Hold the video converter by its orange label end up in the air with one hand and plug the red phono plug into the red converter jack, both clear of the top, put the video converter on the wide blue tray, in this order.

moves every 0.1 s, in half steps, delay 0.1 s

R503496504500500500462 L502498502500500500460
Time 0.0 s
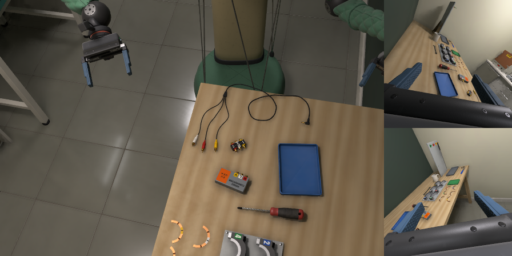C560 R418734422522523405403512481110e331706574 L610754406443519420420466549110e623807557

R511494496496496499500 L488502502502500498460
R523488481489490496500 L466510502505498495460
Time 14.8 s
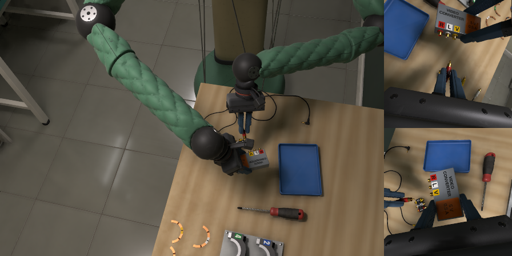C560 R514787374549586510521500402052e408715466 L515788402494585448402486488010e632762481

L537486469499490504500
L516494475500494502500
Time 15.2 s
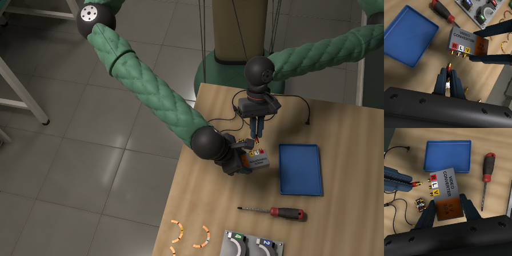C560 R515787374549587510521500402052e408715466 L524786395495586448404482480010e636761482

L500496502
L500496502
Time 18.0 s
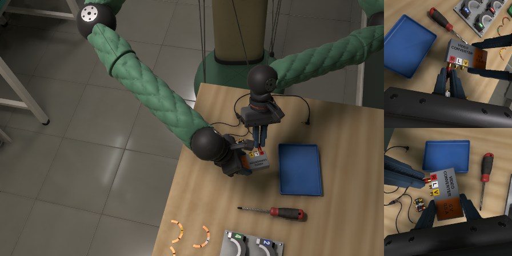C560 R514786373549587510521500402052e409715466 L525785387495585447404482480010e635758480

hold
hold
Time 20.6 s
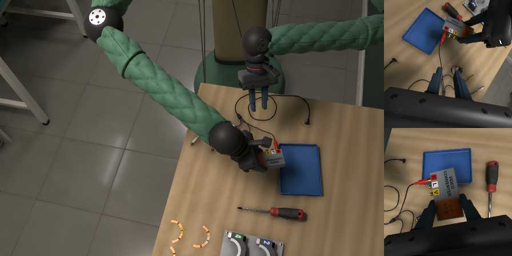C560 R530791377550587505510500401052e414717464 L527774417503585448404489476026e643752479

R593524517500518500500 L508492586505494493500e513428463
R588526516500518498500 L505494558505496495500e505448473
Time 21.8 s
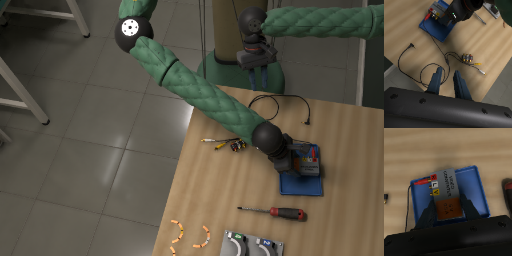C560 R556806378550587496492500400052e435725460 L529773433509587451404494473026e648735471

hold
hold
R494494503 L494498503
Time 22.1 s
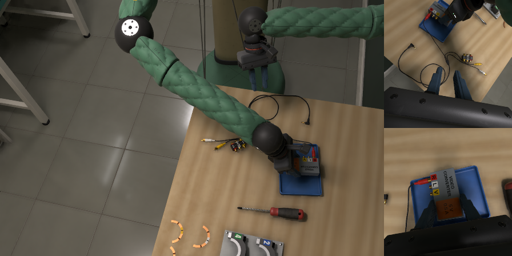C560 R556806378550587496492500400052e435725460 L529773432509587451404494473026e648735472

hold
hold
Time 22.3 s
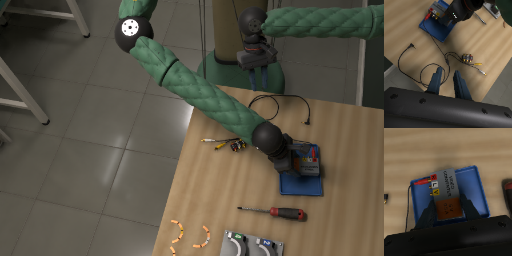C560 R556806378550587496492500400052e435725460 L529773432509587451404494473026e648735471

R496496503
hold
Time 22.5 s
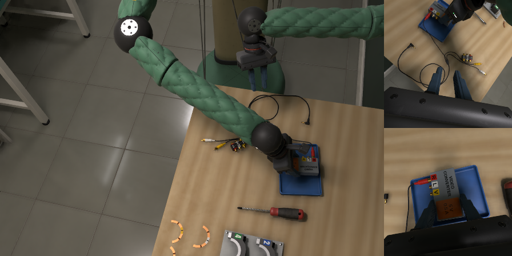C560 R555806378550587496492500400052e434725460 L529773432509587451404494473026e648735471

R498498502
R497506505500498498500
R495514507
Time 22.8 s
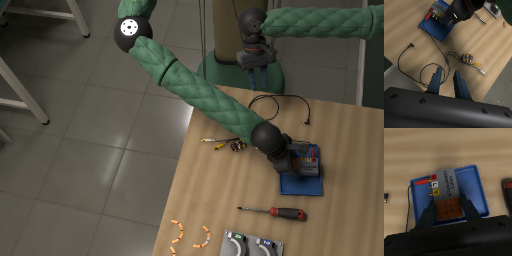C560 R555806378550587496492500400052e434725460 L529773432509587451404494473026e648735471

R493522505
R495520505500498500500
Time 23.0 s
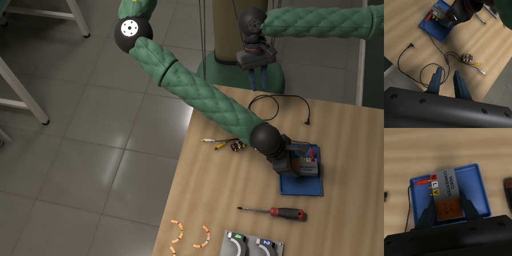C560 R555808378550586496493500400052e434726461 L529773433509587451404494473026e648735471

R497516505
R497508505
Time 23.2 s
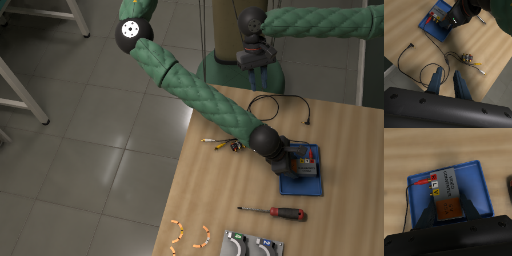C560 R555811378550586497493500400052e435728461 L529773433509587451404494473026e648735471

hold
R498498502
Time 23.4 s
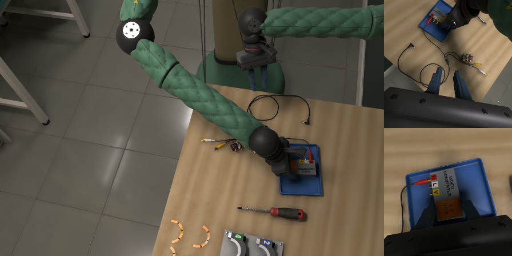C560 R555812379550586497494500400052e435729462 L529773432509587451404494473026e648735471

hold
R498498502
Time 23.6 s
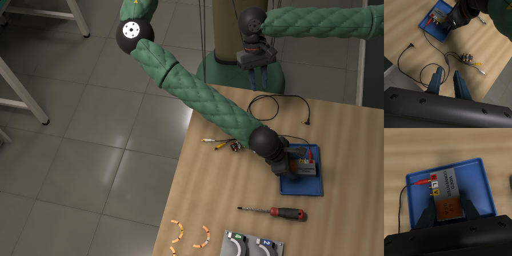C560 R554812379550586497494500400052e435729462 L529773433509587451404494473026e648735471

R498498502500500500516
hold
hold
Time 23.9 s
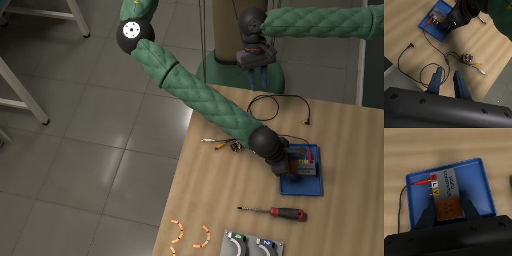C560 R554812379550586497494500400052e435729462 L529773433509587451404494473026e648735471

hold
hold
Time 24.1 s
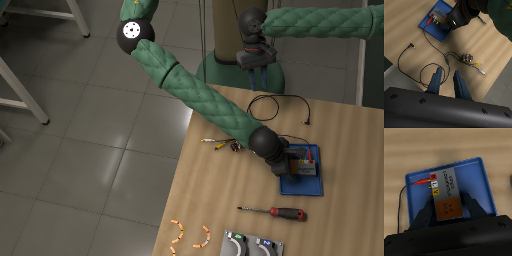C560 R554812379550586497494500400068e435729462 L529773432509587451404494473026e648735471

hold
R498492502
R494474503
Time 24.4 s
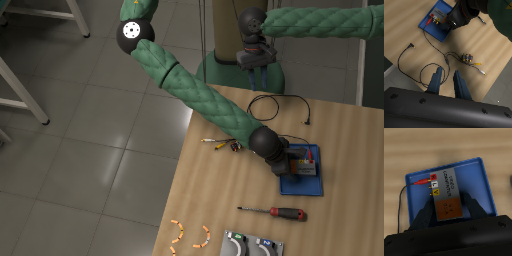C560 R554812379550586497494500400068e435729462 L529773433509587451404494473026e648735471

R491450504
R484424503
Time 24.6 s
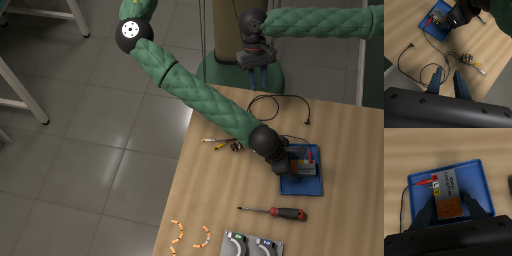C560 R554809379550586497494500400068e435728462 L529773432509587451404494473026e648735471

R482408503
R482402501
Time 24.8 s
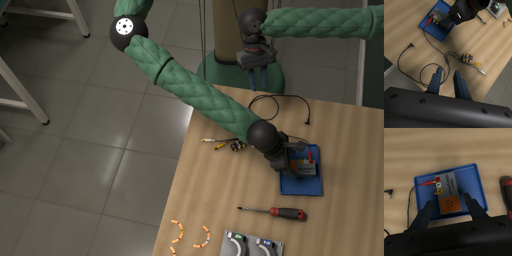C560 R553803379550587497494500400068e431724461 L529773432509587451404494473026e648735471

R482410503
R486430503
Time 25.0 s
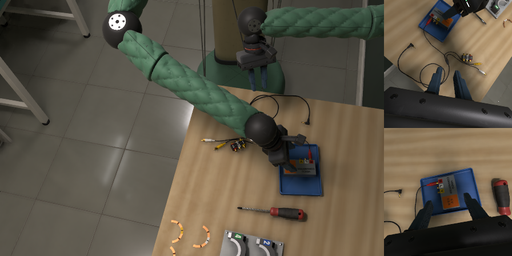C560 R551791379550587497494500400068e427719460 L529773433509587451404494473026e648735471

R492454503
R496480503
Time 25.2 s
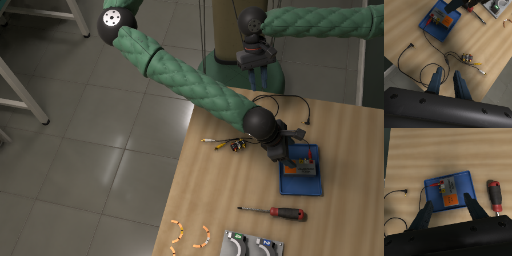C560 R550785379550586497494500400068e425715460 L529773433509587451404494473026e648735471

R498490502
R498496502
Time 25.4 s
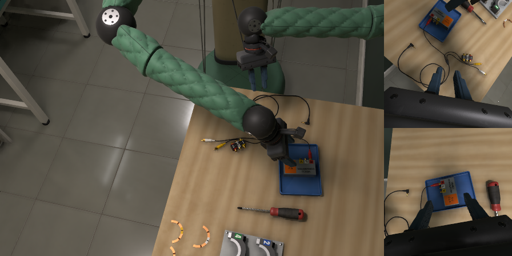C560 R550783379550587497494500400068e424714460 L529773433509587451404494473026e648735471

hold
hold
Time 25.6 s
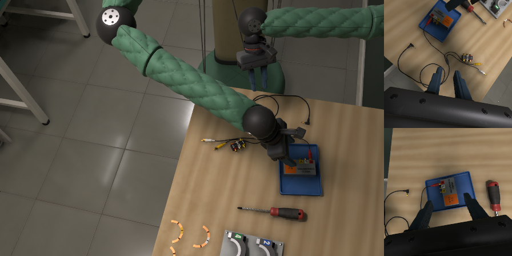C560 R550783379550587497494500400068e424714460 L529773432509587451404494473026e648735471

hold
hold
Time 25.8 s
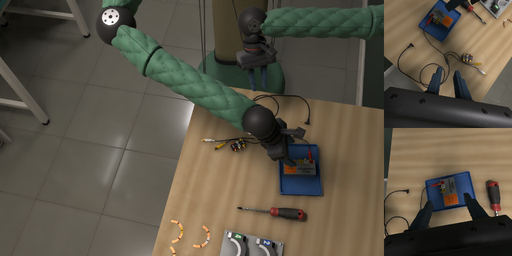C560 R549783379550586497494500400068e424714460 L529773432509587451404494473026e648735471

hold
hold
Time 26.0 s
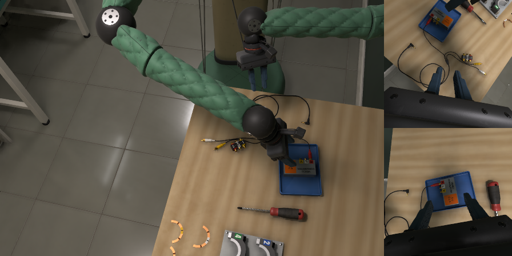C560 R549783379550586497494500400068e424714460 L529773433509587451404494473026e648735471

hold
hold
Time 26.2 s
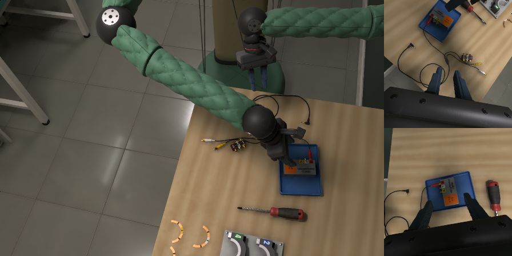C560 R549783379550586497494500400068e424714460 L529773433509587451404494473026e648735471

done
